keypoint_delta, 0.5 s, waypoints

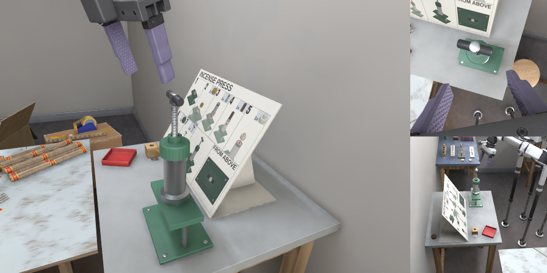R -82 65 365, 21 94 25, 79 -2 -61, 70. Base. Camera 1192, 2 42 91, 100 -5 0

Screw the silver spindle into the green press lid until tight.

R490501487501498504508494513 B500500500
